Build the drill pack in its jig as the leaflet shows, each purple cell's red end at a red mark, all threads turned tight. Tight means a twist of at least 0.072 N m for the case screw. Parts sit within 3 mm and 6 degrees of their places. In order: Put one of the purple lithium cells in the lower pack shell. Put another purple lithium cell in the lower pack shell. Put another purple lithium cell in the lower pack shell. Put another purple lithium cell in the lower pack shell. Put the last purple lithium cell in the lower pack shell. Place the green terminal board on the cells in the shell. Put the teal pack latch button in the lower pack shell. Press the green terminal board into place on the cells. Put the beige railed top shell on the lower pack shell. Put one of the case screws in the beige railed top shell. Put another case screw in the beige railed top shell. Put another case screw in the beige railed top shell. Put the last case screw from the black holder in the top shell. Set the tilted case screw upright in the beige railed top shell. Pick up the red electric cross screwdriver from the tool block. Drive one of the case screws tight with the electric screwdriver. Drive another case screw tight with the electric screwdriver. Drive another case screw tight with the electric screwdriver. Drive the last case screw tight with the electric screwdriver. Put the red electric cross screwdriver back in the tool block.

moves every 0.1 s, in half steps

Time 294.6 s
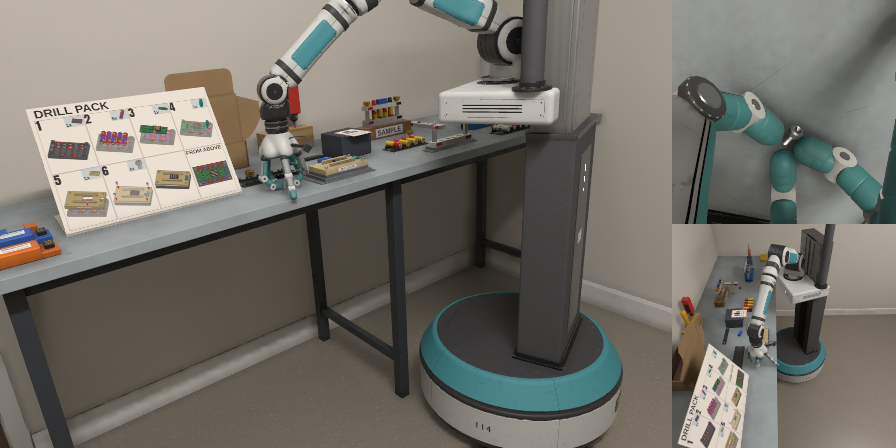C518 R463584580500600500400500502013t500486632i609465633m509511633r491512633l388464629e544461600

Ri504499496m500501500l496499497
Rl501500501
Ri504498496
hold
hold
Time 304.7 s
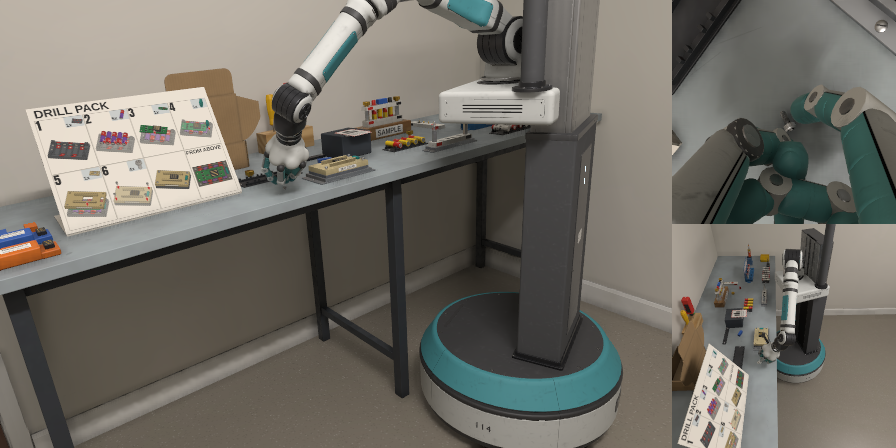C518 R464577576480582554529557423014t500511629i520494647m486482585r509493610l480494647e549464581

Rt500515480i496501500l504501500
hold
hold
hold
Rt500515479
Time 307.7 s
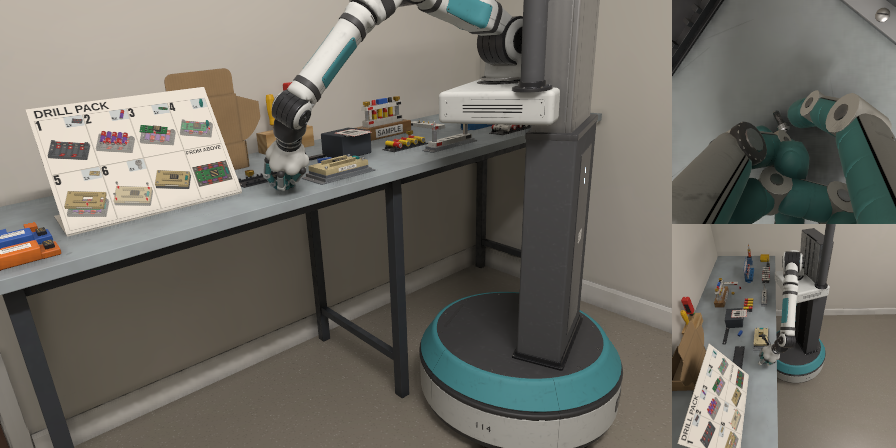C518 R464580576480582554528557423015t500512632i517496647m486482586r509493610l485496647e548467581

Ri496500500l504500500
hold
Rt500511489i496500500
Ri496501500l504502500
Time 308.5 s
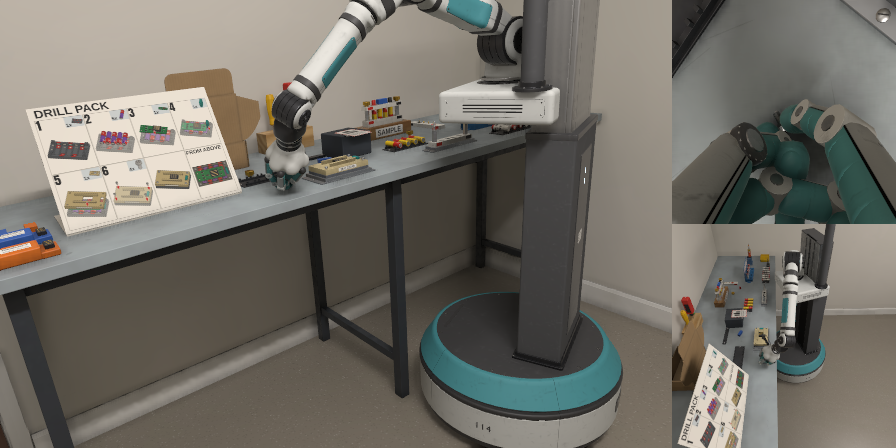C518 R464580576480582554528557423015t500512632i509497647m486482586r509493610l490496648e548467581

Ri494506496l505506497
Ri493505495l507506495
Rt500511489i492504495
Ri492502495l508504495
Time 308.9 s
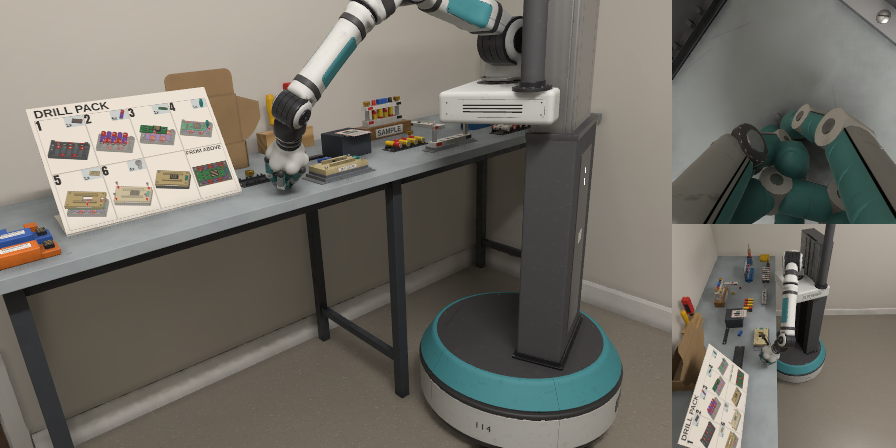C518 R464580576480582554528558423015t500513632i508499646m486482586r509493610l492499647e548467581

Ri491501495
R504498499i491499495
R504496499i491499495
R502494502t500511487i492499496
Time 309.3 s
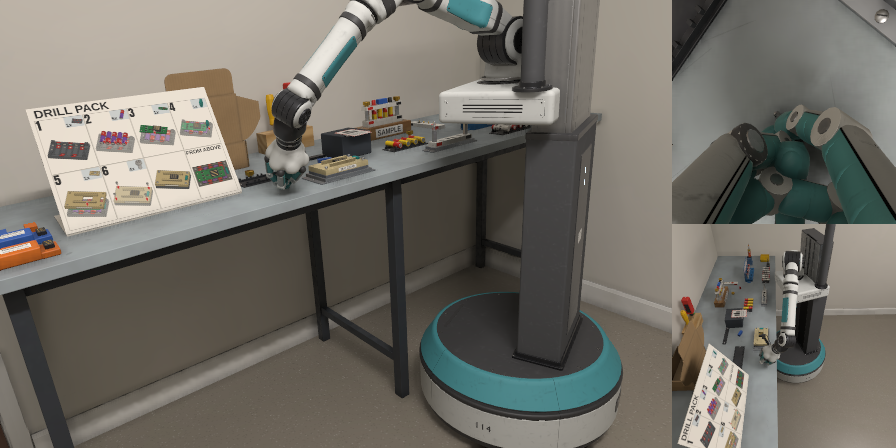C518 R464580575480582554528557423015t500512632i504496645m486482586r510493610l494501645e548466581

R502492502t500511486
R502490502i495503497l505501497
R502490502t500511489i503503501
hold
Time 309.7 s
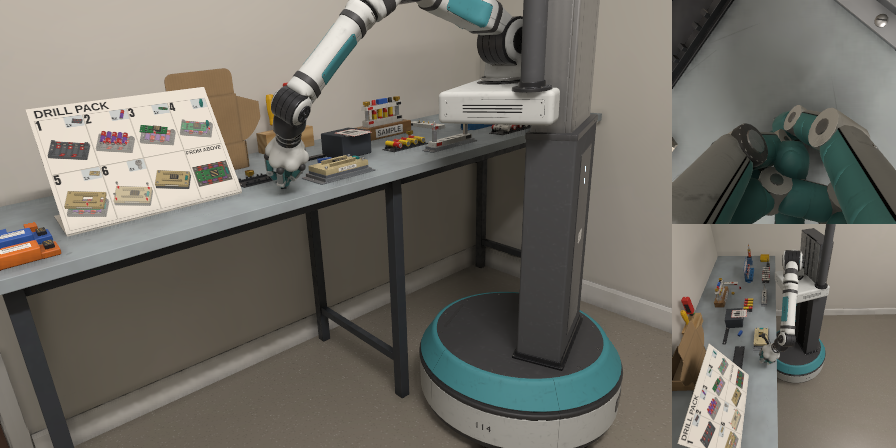C518 R464578576480582554528557423015t500513631i505496645m486482586r510493610l495503644e549465581

Ri502502501
Rt500511488
hold
Rt500511487
Rt500511486i504499501l498495501
hold
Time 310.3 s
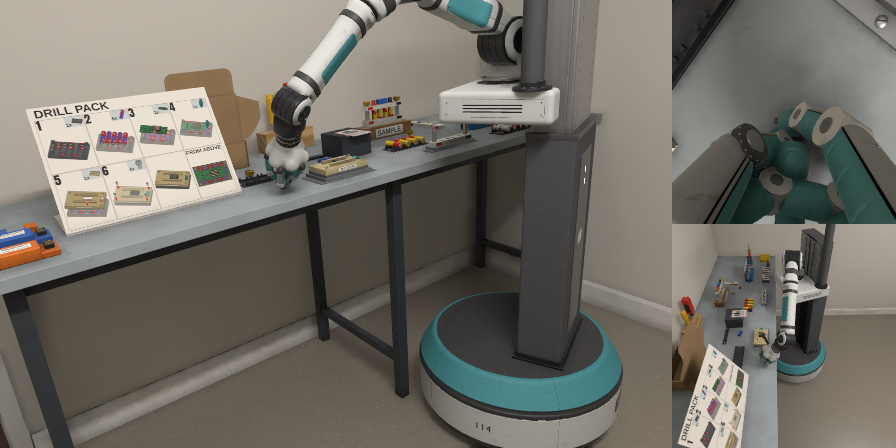C518 R464578576481582554528557423015t500513631i508497647m486482586r510493610l496502644e549465581

Rt500511489l497495501
Ri504499500l497498501
Ri504499500l496499501
Ri504499500l496499500
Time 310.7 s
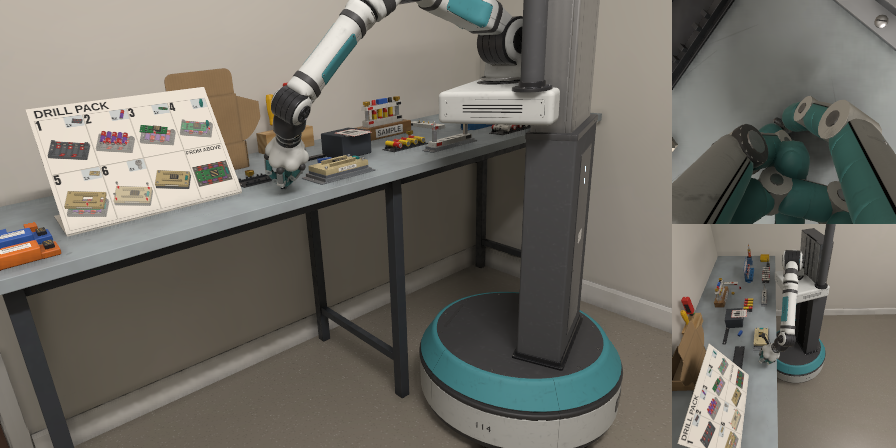C518 R464578576481582554528557423015t500513632i513496647m486482586r510493610l492498645e549465581

Ri504499500l496499500
Rt500511487i504499500l496499500
Rt500511486i504499500l496499500
Ri504499500l496499500
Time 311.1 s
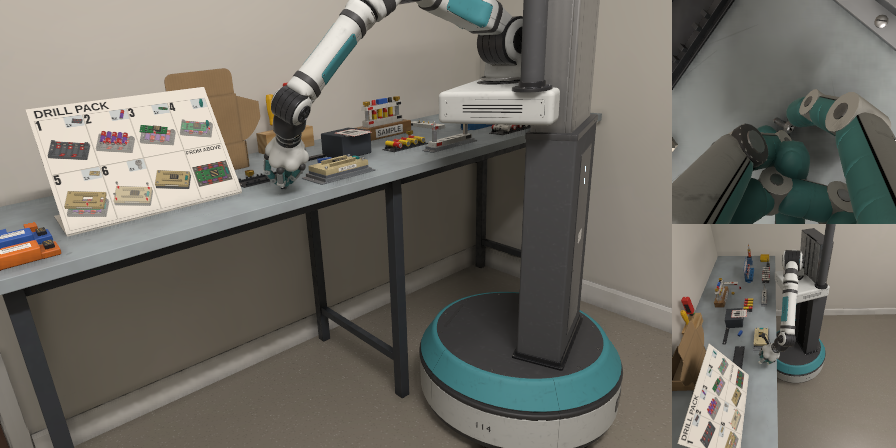C518 R464578576481582554528557423016t500513631i517494647m486482585r510493610l488496645e549465581

Rt500511489l496498501
Rl495498501
Rl495498502
R504496499500496500500t500513483m501501508r501492488
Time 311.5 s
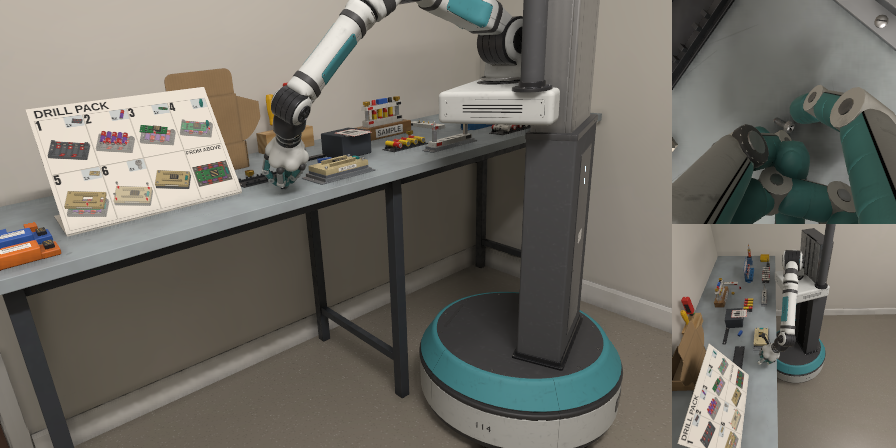C518 R464578576481582554528557423016t500513632i519494647m486482585r510493610l483495646e549465581

R504496501500484502500t500513482
R505496503500470502500t500513481
R507496503500466500500t500514479r501493488
R507496503500464500500t500514479m502501508r501493488
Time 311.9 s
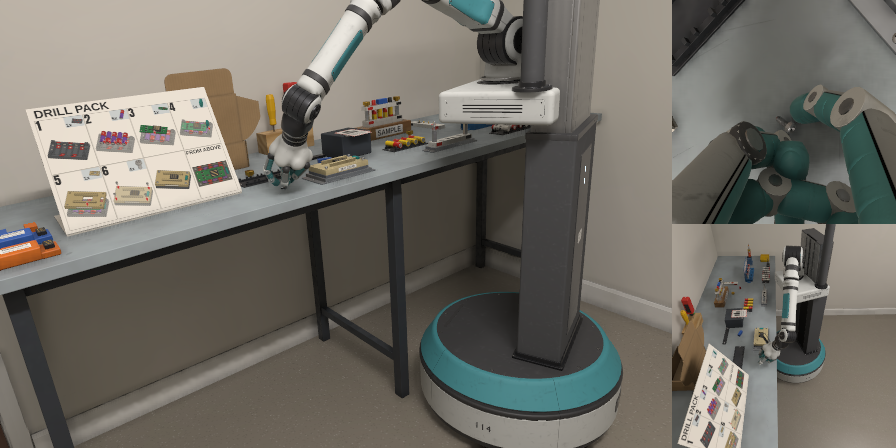C518 R465578576471582550542558430016t500513630i520494647m486482585r510492609l481494647e551460582

R505496503500464500500t500514481r501493488
R505496503500466500500t500514482
R505498503500466500500
R507498503500466500500
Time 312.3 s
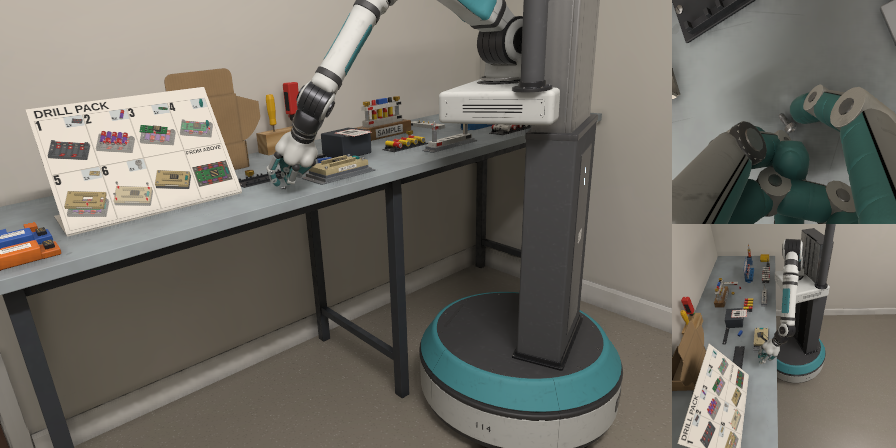C518 R465578576458582540559558444017t500513630i520494647m486482584r510492608l481494647e554454585

R506500501498472500500t500514480
R504502501498480500500t500514479
R502504502500490500500
R502508502t500514481
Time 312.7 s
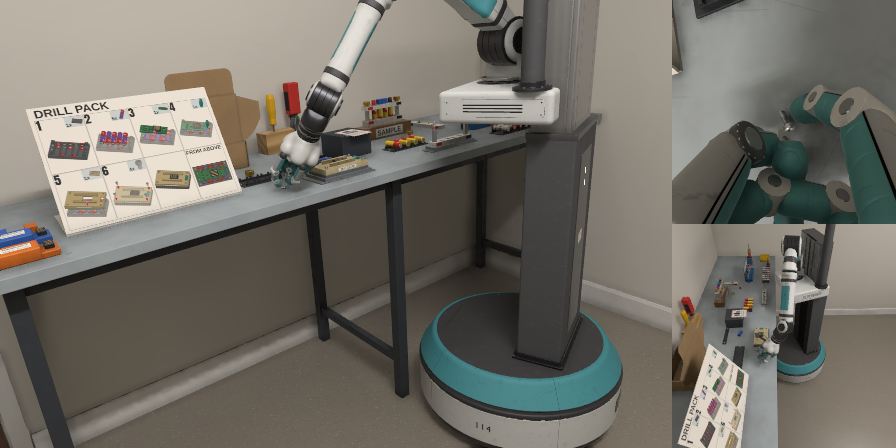C518 R465579576453582532568557454017t500513629i520494647m486481584r510491608l481494647e556451587

R502506502t500514482
R502502502
R502502502t500514481r501493488
Rt500514480
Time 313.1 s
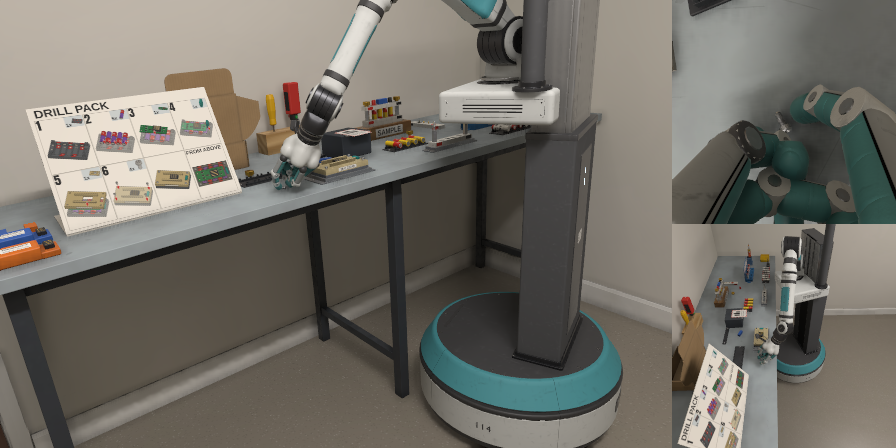C518 R465580576453582533568557454017t500513630i520494647m486481584r510491608l481494647e555452587

R502500500t500514479
hold
Rt500514481
hold
Ri496501500l503501500
hold
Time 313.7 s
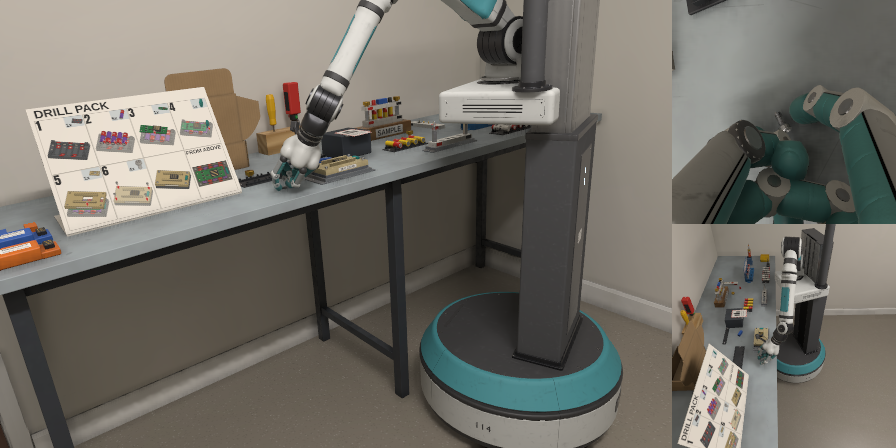C518 R465580576453582533568557454017t500512629i518494647m486481583r510491607l482494647e555452586

Rt500514480
Rt500515479
Rt500515478
Rt500515478l501500500
Rt500514481
Rr501494488
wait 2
Rt500503497m501501503r500498498
hold
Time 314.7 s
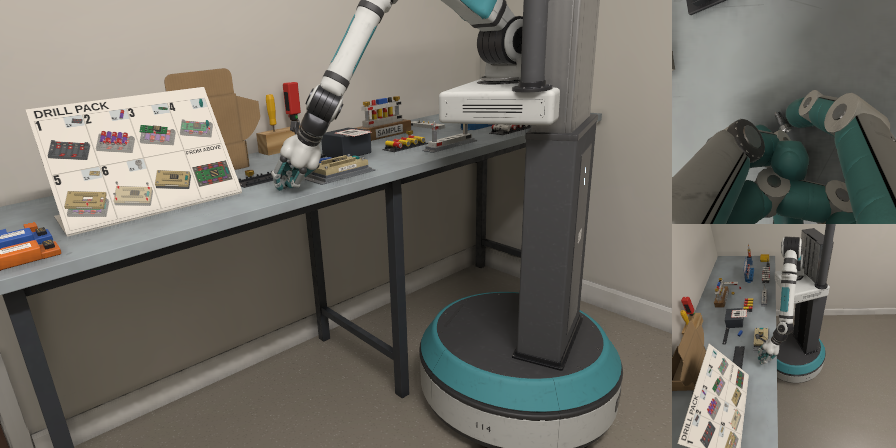C518 R465580576453582533568557454017t500512630i516495647m486481583r510491607l485495647e555452586

hold
Rt500504496i499501500m500500503l501501500
Rt500503498r500498498
Rt500503498
Ri499500500l501500500
Ri499500500l501500500
Ri499500500l501500500
Ri499500500l501500500
Ri499500500l501500500
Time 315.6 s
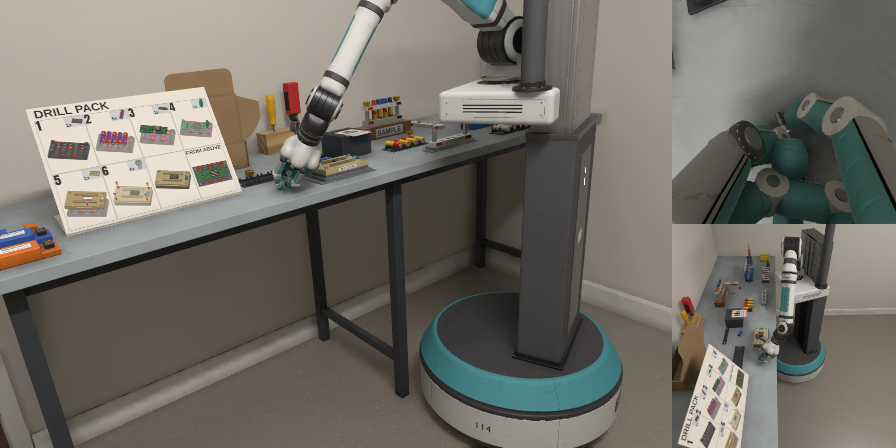C518 R465580576453582533568557454016t500511632i514495647m486481583r510490609l487496647e555452586

Rl501500500
Ri499500500
Rl501500500
Ri499501500l502501500
Rl501500500
Rl501501500
Ri499500500l501501500
hold
Ri499500500
Ri499500500l501501500
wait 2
Ri499501500
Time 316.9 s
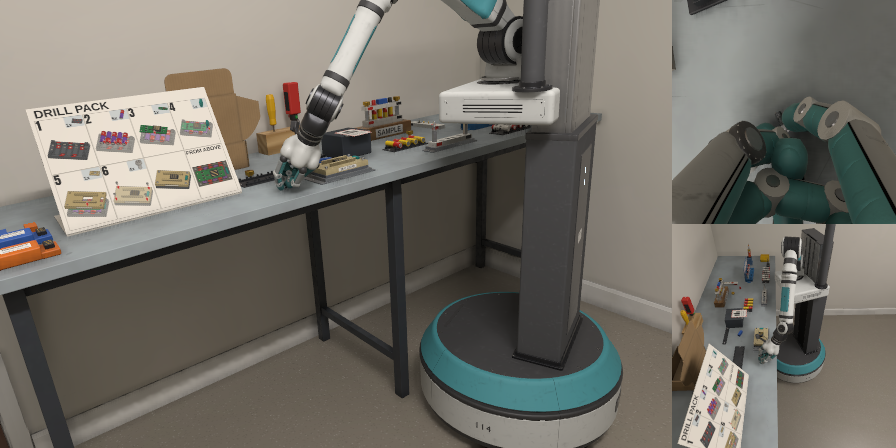C518 R465580576453582532568557454016t500511632i512496647m486481583r510490609l489496648e555452586

hold
Ri498501500
Ri498501499
Ri497501499
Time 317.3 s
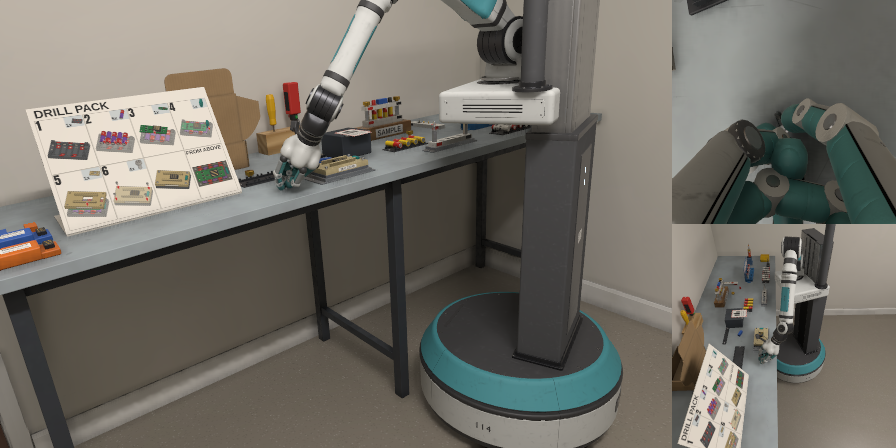C518 R465580576453582533568557454016t500511632i510496647m486481582r510490609l489496648e555452586

Ri498501499
Ri498501499
Ri499500499
R502498502i500500499
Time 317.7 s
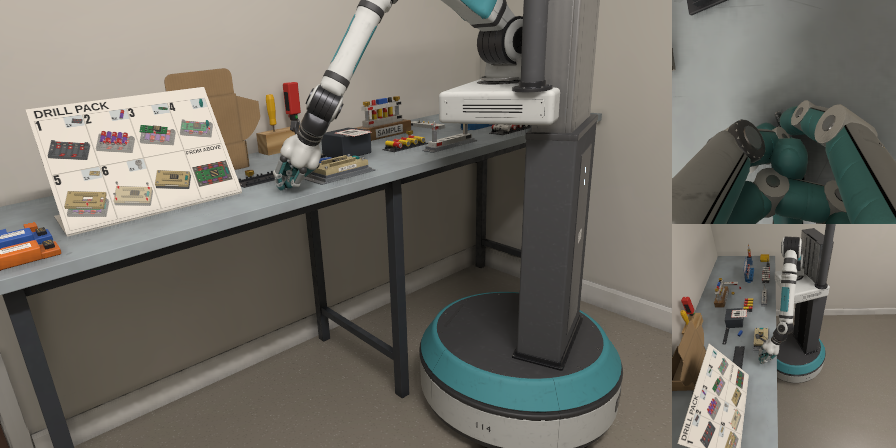C518 R465580576453582533568557454016t500511632i509497647m486481582r510490609l489496648e555452586

R502496502i501500500
R502494502
R502492500
R502490500
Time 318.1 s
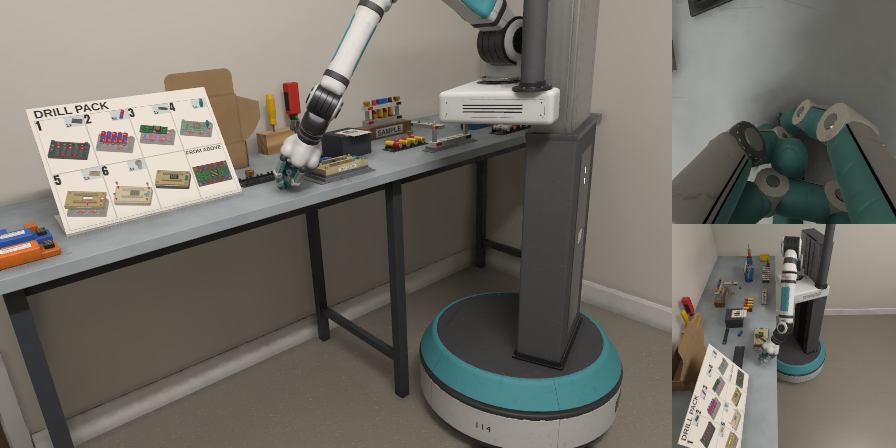C518 R465580576453582533568557454016t500511632i510497647m486481582r510490609l489497647e555452587

R502490500
R502492502
R502492502
hold
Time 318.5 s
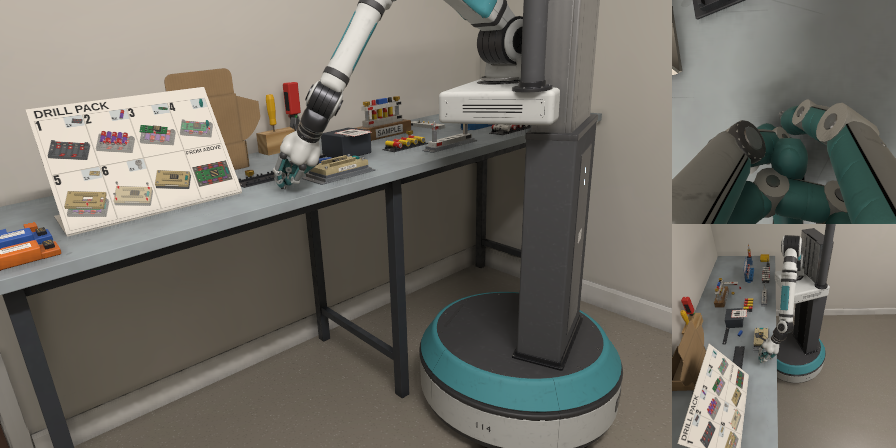C518 R465578576453582533568557454016t500511632i510497647m486481582r510490609l489497647e556451587

R502496500
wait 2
Rt500507492m501501507r500496493
Rt500516477m502502511r501494487
Rr501494487
Rt500514481
Rr501494488
Rt500514482
hold
Rt500514481i507497500l493498501
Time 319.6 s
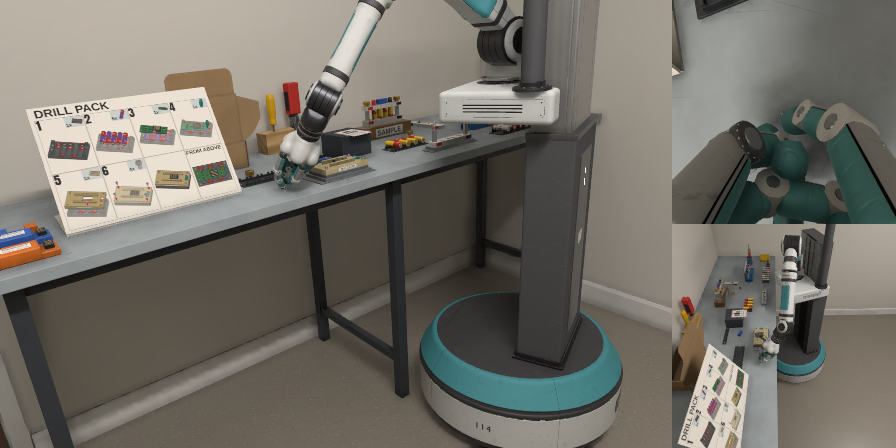C518 R465578576453582533568557454018t500513630i510497647m486481583r511490607l489497647e556451587

Rt500514480
Rt500514479i507498500l493497500
Rl497499499
Rt500514481
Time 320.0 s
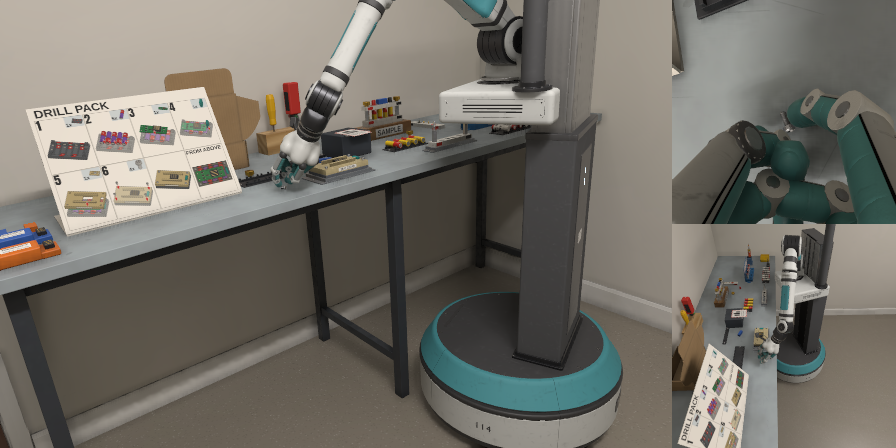C518 R465578576453582533568557454018t500513629i517495646m486481582r511490606l483495647e556451587

Rt500514482l500500499
hold
Rt500514481
Rt500514480
Rt500514479
hold
Rt500514482r501494488
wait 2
R502500502t500514481
R502504502t500514480
R502506502t500514479
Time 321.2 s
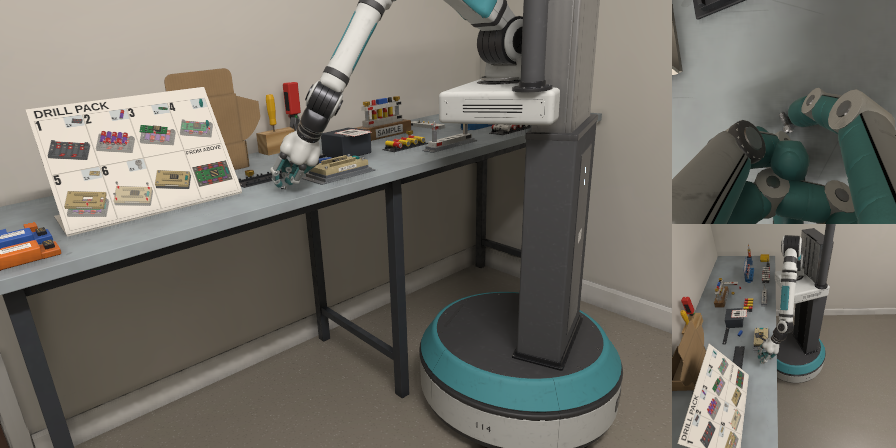C518 R465579576453582533568557454018t500513629i517495647m486481582r511490606l483495646e556451587

R502506500
R502504500t500514482
R502502500
R502502502
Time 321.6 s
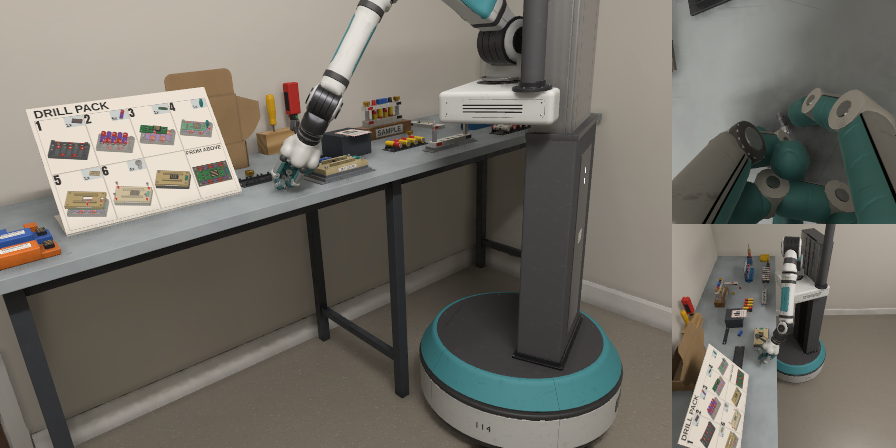C518 R465580576453582533568557454018t500513629i517495647m486481582r511490606l483495646e555452587

R504502501
Rt500514480
R502498500
Rt500514479
Rt500514482
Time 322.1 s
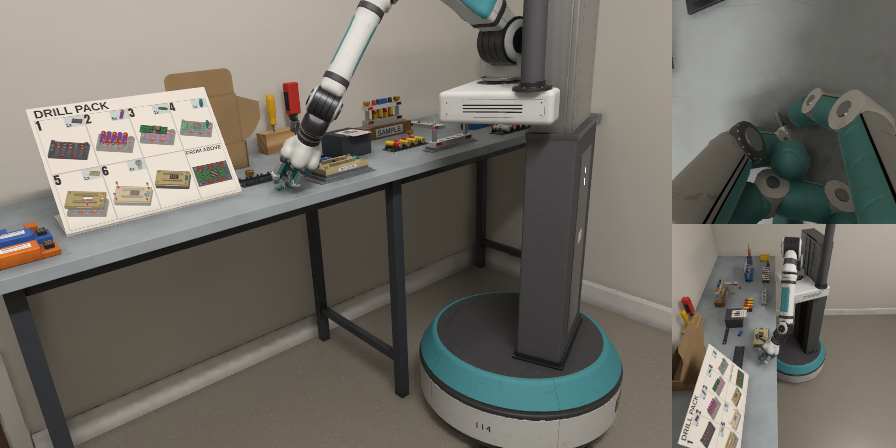C518 R465581576453582533568557454018t500513629i517495646m486481582r511490606l483495646e555452586

hold
R502500502
hold
Rt500514480
hold
Ri500499501l499500501
Rt500513482
R502500500
R502502502l498500501
R502502502i500502500
Rt500514480i501503499
Rt500514479i501504499l497501500
Rt500514478i501505498l497502500
hold
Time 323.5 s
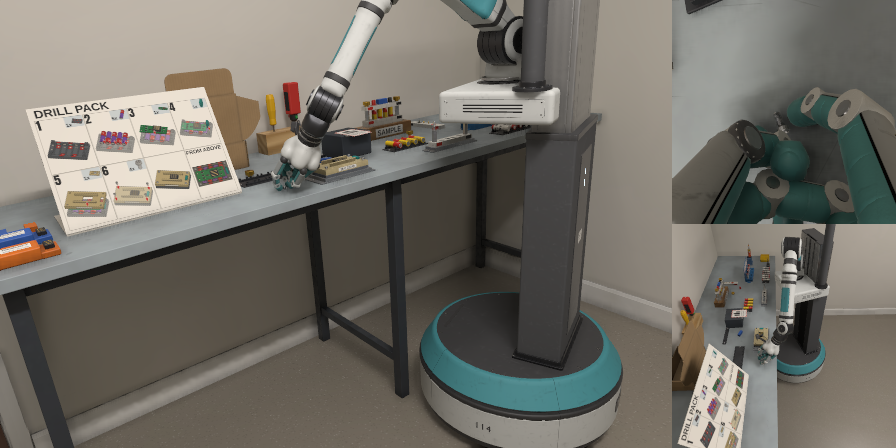C518 R465581576453582533568557454019t500513628i517494646m486481582r511489606l483494646e555452586

R502502502498500498500t500514481i502505499l497503501
R500500502492500487500
R500496502484500478500
R500498502487500484500i500497502l501501501
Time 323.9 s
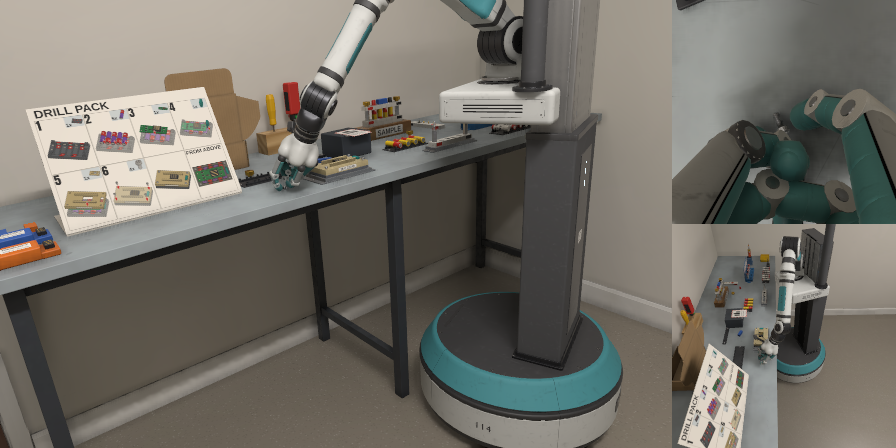C518 R465581576460587528572549451019t500513629i518497645m486481582r511489606l482494646e554452589

Rt500514480i496495502
R502500500t500514479i494493501r501494488l502501501
Rt500514478i496495501l502502500
Ri501501500l501503500
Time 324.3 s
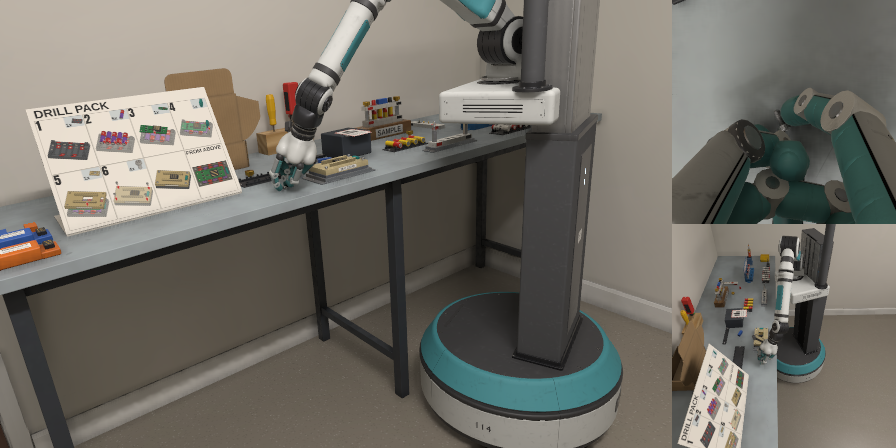C518 R465580576462589526573546450019t500513628i513491647m486481582r511489605l484494647e554452589

Rt500514481i503503500l500503499
Ri504504500l499504499
R502496502l497504498
R502492502l496504499
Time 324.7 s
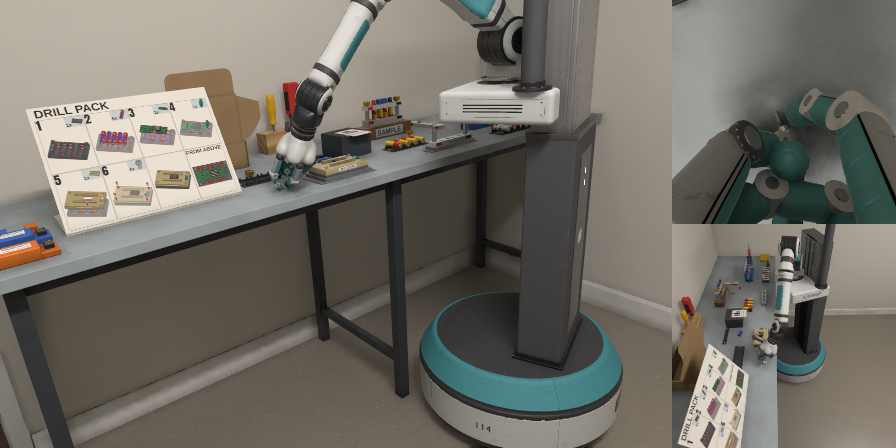C518 R465580576462589526573546450019t500513628i517494647m486481581r511489605l483496646e554451590

R504492501508500511500t500514480
R506496499516500522500t500514479l500498501
R505498495513498518500t500514478l502497501
Rl502497501
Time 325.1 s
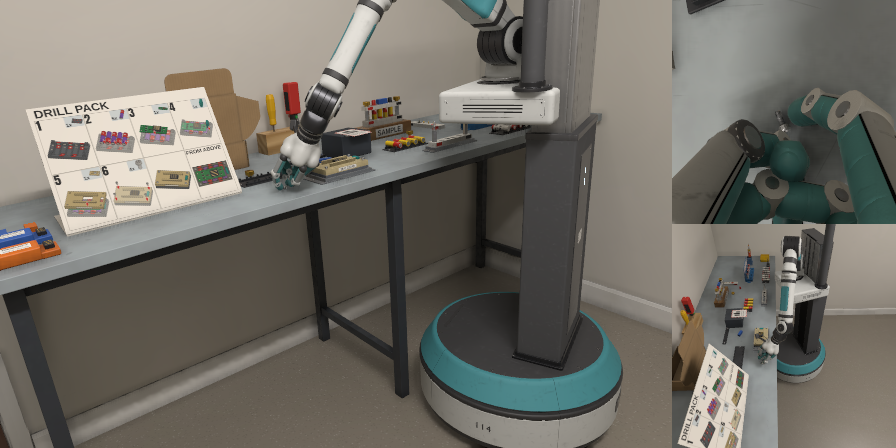C518 R465580576453582532568557454019t500513628i517494647m486481581r511489605l481496646e555452587

R502498502500500502500t500514481
Rr502494488
hold
Ri496501500l504501500
Rt500514480
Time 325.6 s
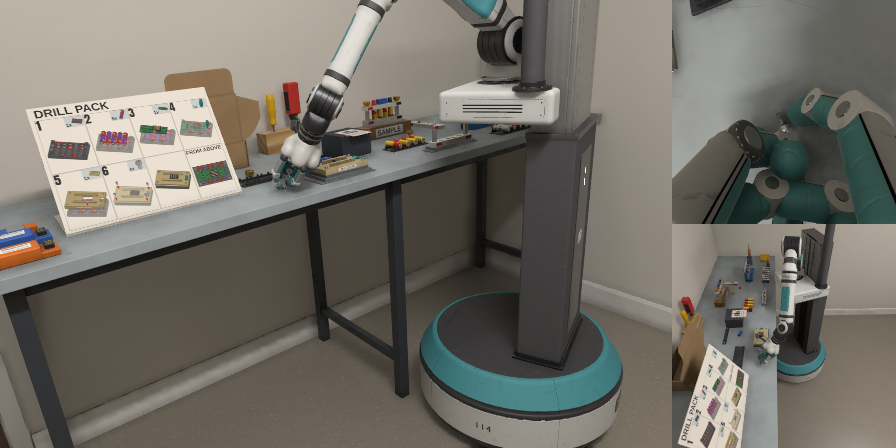C518 R465580576452582532568558454019t500513629i517494647m486481581r511489605l483495647e555451587

Rt500514479
Rt500514478
Rl501500500
Rt500514481
Rt500514482
Rr501495488
Rt500514481
Rt500514480
Rt500514479
Rt500514478
hold
Rt500506495m501501505r499497496
R502498502t500506495
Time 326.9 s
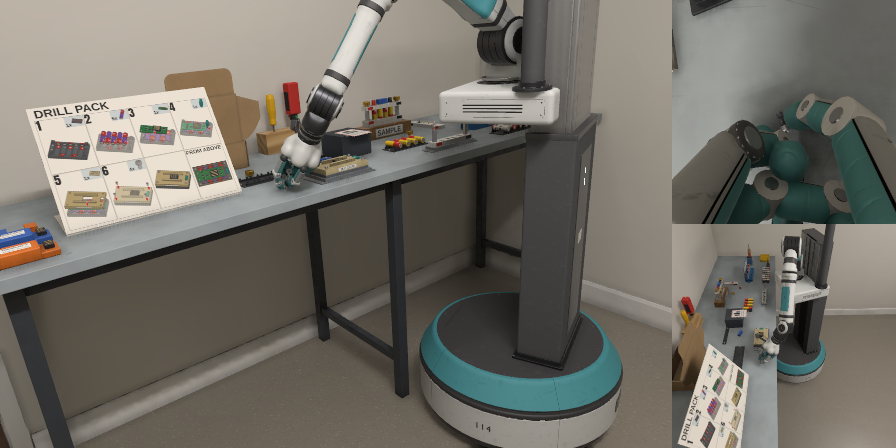C518 R465580576452582532568558454019t500513629i514495647m486481580r511488605l486496647e555452587

R502500502t500506495m501501505
R502502502t500506495m501501505
R502502502
Rr500497496
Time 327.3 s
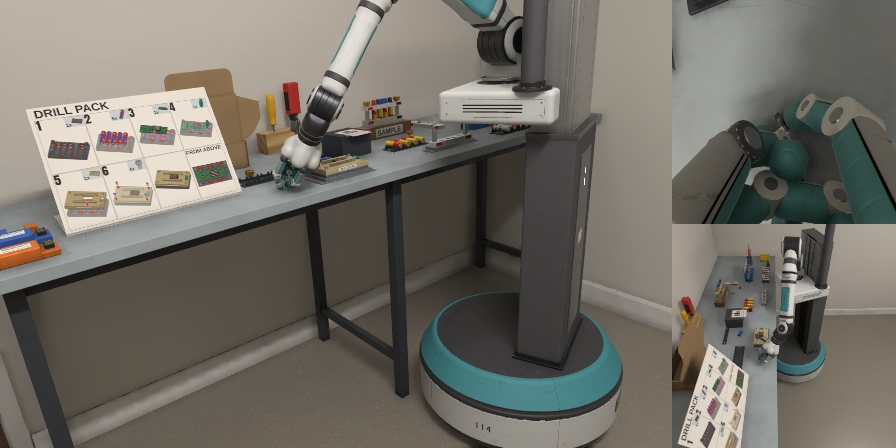C518 R465580576452582532568558454018t500512630i514495647m486481580r511488606l486496647e555452587

Rt500506493m501501504
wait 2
Rt500506495i498501500l502501500
Rt500506495
hold
Ri498501500l502500500
Rt500506495i498501500l502500500
Ri498501500
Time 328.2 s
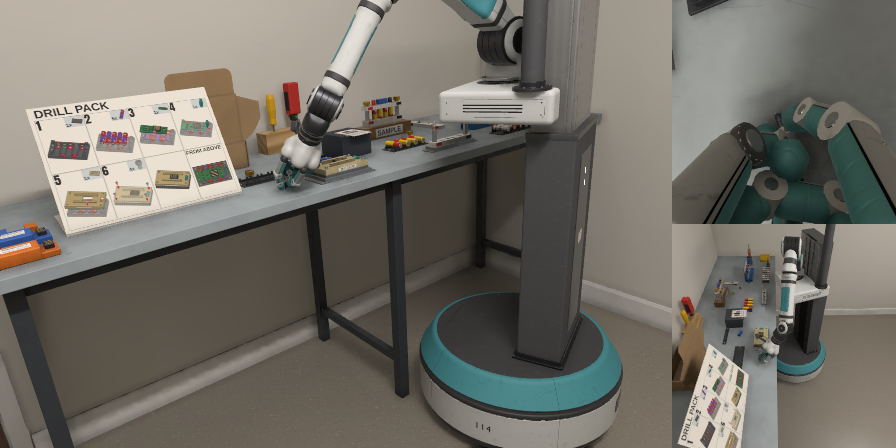C518 R465580576452582532568558454018t500512631i511496647m486481580r511489606l489496647e555452587

Rt500506494i498501500l502501500
Ri498501500l502501499
Ri498501499l503501499
Rt500507493i497502498l503501499
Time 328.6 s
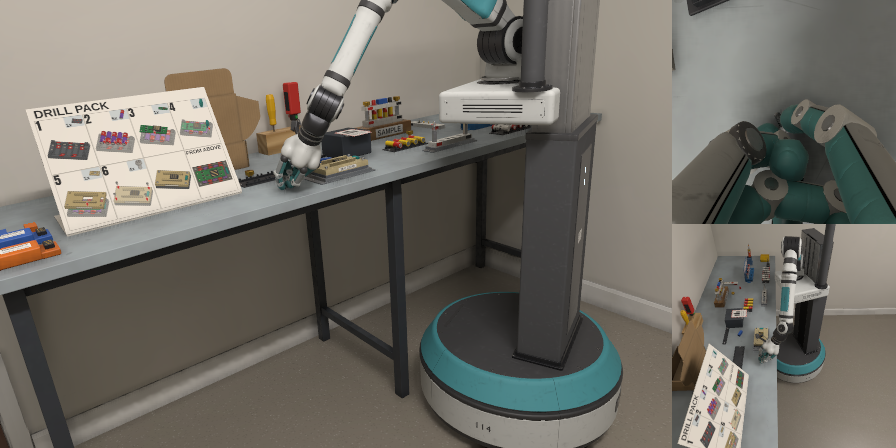C518 R465580576452582532568558454018t500512631i510497647m486481580r511489606l490497647e555452587

Ri496503497
Rt500506495i496503497
Rl503501499
R502498502
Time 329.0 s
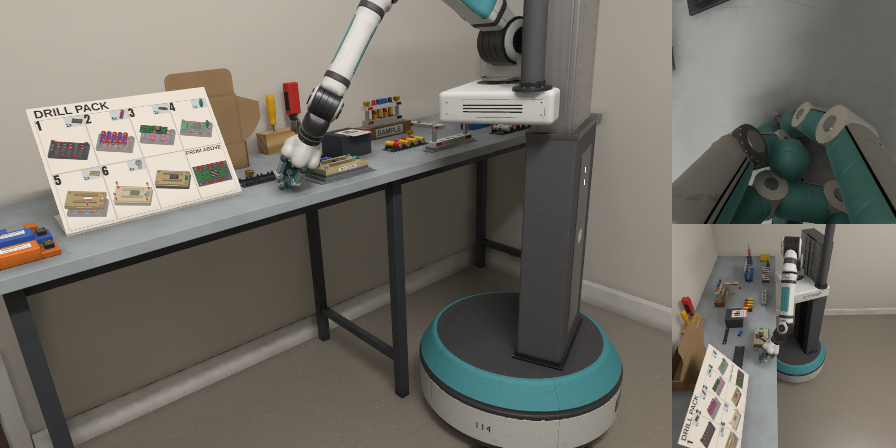C518 R465580576452582532568558454018t500513632i509498646m486481580r511489606l491497647e555452587

R502496502i497500499l504502498
R500494500i497499500l505502497
R500492500i497498500l505501497
R502492502
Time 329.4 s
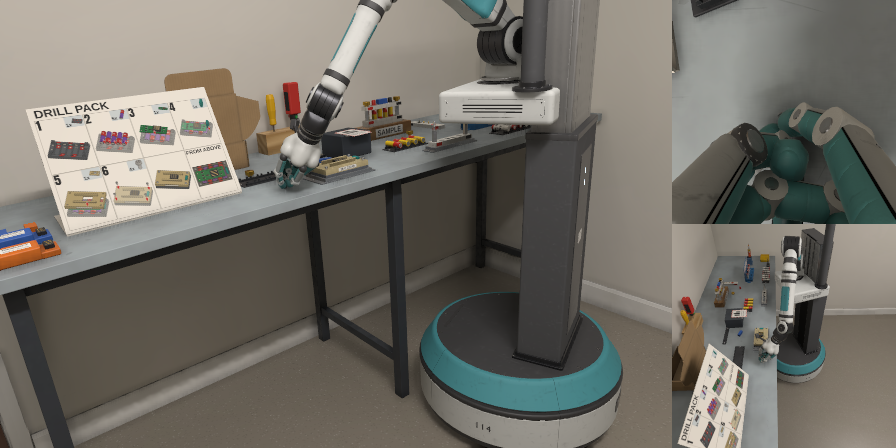C518 R465579576452582532568558454018t500512632i507497647m486481580r511489606l494498645e555451587

Rt500507493i498501498l501500500
R502496500t500507492i498502499
hold
Rt500506494i499501499
hold
R502498502
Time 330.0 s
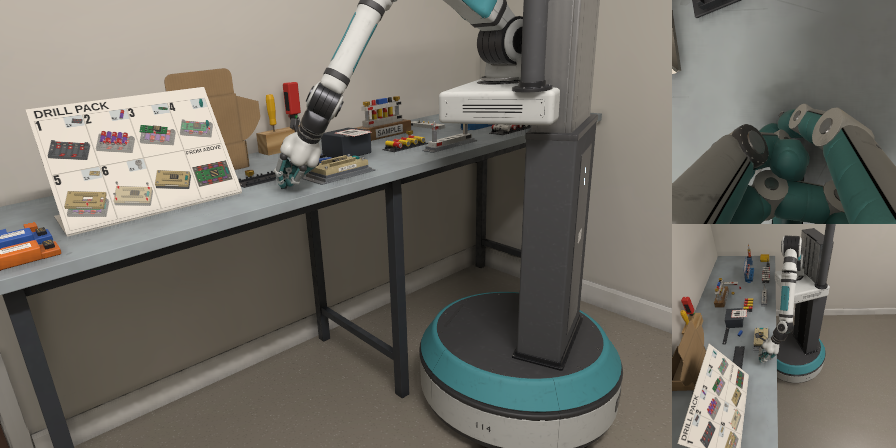C518 R465579576452582532568558454019t500513631i507498646m486481580r511489606l493498646e556451587

R497498507
R493498509
R493500507
R498502502t500506493
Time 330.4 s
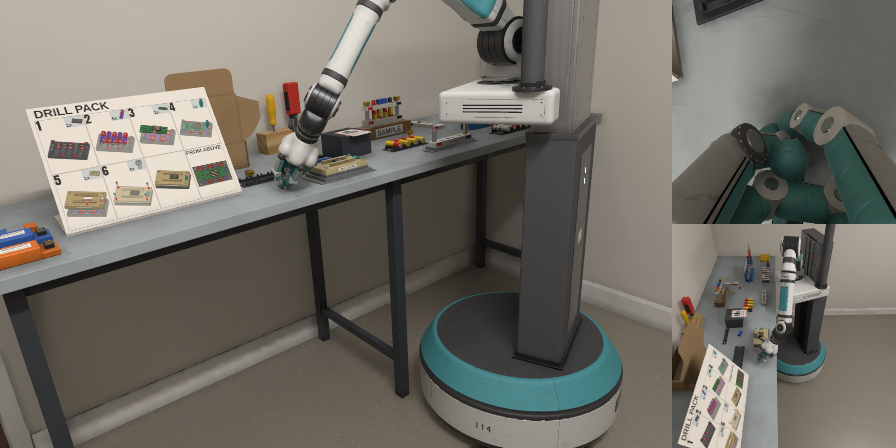C518 R464579578452582532568557454018t500513632i507498646m486481580r511489606l493498646e555452588

R502502500
R506500497t500507492
R508500497
R509498494t500506495
